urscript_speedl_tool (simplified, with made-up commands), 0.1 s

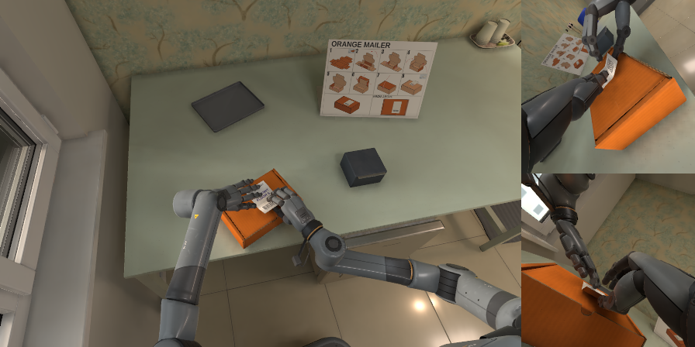R 56 830 433, -49 64 59, -36 -77 53, 23, tips 17 26 124, 25 65 125, 6 65 124, -14 65 121. L -78 873 439, -3 98 20, -83 8 -55, 28, tips 58 -103 74, 33 -142 96, 6 -153 101, -22 -144 97. Base. Camera 1938, 1 84 55, 100 -2 0

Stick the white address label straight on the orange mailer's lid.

right: speedl(in_tool([0.000, 0.000, 0.000, 0.00, 0.00, 0.00]), a=5)
right: rq_move(195)
right: set_thumb([0.000, 0.000, 0.000])
right: set_index([0.000, 0.000, 0.000])
right: set_middle([0.000, 0.000, 0.000])
right: set_ring([0.000, 0.000, 0.000])
left: speedl(in_tool([0.008, 0.001, 0.041, 0.00, 0.00, 0.00]), a=5)
left: rq_move(181)
left: set_thumb([0.000, 0.000, 0.000])
left: set_index([0.000, 0.000, 0.000])
left: set_middle([0.000, 0.000, 0.000])
left: set_ring([0.000, 0.000, 0.000])
set_base([0.000, 0.000, 0.00])
